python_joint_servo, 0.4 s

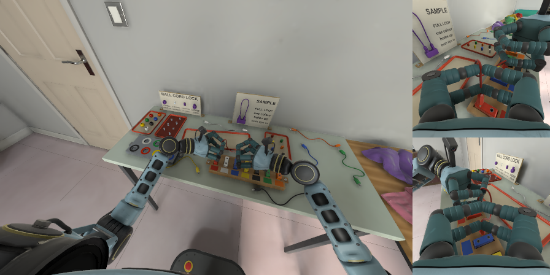R joints 13 29 -23 116 78 -49 49, 482 -14 110, 38 89 -24, 92 -40 0, 0, tips 19 -3 110, 19 6 111, -19 5 110, -19 -5 111. L joints 9 15 -12 111 71 -60 42, 507 28 95, 43 -87 -24, -90 -44 0, 0, tips 19 7 110, 19 -9 110, -19 -6 108, -19 5 108. Torso joints 591. Base. Camera 130 18 515, 69 16 -71, 22 -97 0
right.servo_j([0.219, 0.509, -0.400, 2.028, 1.367, -0.849, 0.858])
right.gripper.move(0.000)
right.move_thumb(0.019, -0.003, 0.110)
right.move_index(0.019, 0.006, 0.111)
right.move_middle(-0.019, 0.005, 0.110)
right.move_ring(-0.019, -0.005, 0.111)
left.servo_j([0.152, 0.255, -0.209, 1.940, 1.243, -1.043, 0.728])
left.gripper.move(0.000)
left.move_thumb(0.019, 0.007, 0.110)
left.move_index(0.019, -0.009, 0.110)
left.move_middle(-0.019, -0.006, 0.108)
left.move_ring(-0.019, 0.005, 0.108)
torso.move(0.591)
base.move(0.000, 0.000, 0.000)

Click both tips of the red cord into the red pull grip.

right.move_thumb(0.019, 0.012, 0.096)
right.move_index(0.019, -0.016, 0.088)
right.move_middle(-0.019, -0.014, 0.090)
right.move_ring(-0.019, 0.015, 0.089)
left.servo_j([0.163, 0.240, -0.227, 1.924, 1.225, -1.032, 0.730])
left.move_thumb(0.019, -0.001, 0.104)
left.move_index(0.019, 0.003, 0.102)
left.move_middle(-0.019, 0.003, 0.102)
left.move_ring(-0.019, -0.003, 0.102)
